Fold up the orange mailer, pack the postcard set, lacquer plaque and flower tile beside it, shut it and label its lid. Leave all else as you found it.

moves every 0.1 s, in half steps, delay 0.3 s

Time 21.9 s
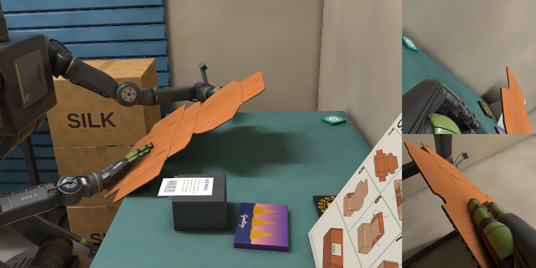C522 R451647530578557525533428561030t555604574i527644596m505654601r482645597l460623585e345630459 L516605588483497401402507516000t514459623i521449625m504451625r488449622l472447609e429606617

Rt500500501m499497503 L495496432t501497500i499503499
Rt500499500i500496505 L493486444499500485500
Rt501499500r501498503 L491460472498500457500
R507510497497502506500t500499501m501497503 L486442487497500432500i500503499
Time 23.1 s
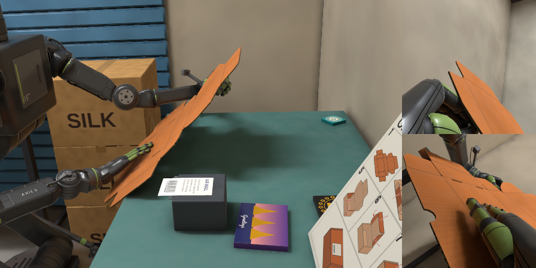C522 R448645531567569527545433559029t557603575i527641600m504655601r484647595l461624584e356621446 L504590568479519404447580528000t514453622i523451625m505450625r488449622l472447609e432602607

R497478493499502577500t499500500i499504496m499495505r496495506l497498502 L450514484543516437500t504488494i501511496m500505498e486516538
R509478494498504571500r496494506l497497503 L454512485534514452500t503496497i502506498m500502499e483520535
R524490494496504554500m497495505r495494507 L475506491517508475500t502505500i502501500m500500501
R528504493496502540500i500501498l496497503 Li501499500
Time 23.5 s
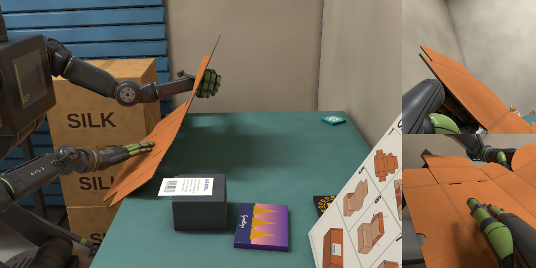C522 R441639532532589531568455558029t557604574i527642599m507654601r487648593l463625582e376602434 L494595565484554417491583556000t512453622i520449625m503450625r488449622l472447609e432602613

R524516492497502528500r494494508l496498502
R513522494496504520500m495496505r494494507l497498502 Lt502498500i500501500m500501499l500501500
R503526496i500501498m494496505r494493507 L498498500t503488496i499507497m501504497l501500500
R499530496m493496505r493493507l500498503 Lt503486495i499508497
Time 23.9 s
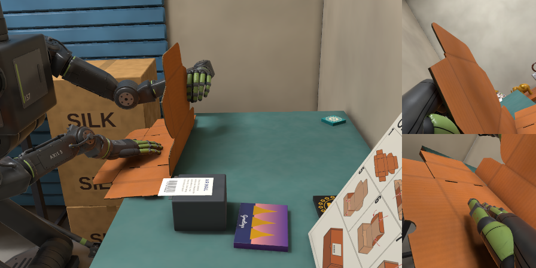C522 R445637531512594531576471559029t556604574i526643598m508653602r485646596l459623585e386595434 L491596565487562422502578562000t513457621i522450625m503449626r488449622l472447609e431604615

Ri500501499 Lt503486495m501504498
Ri501502498m493495506r494491509l501497504 Li498508496
Ri501501497m494495506 Lt503487495m501505497
Rm494495505r494490510l502497504 Lt504486495i497509496m501506497
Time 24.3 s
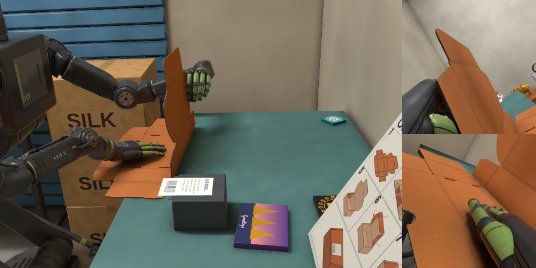C522 R445638532513594532575470559030t556604574i526642599m506655600r483647595l458624583e386595434 L491596564487562422502579562000t513454621i523451625m504449625r488449622l473447609e431604615

Rl502496504 Li497510496
Ri500501498 Lt504485494
Rm495493507r493490511l502496505 L502500502t505485493i499512495m501507496
Ri500502497r493489511l503496505 Lt505484493i499513494m501508496
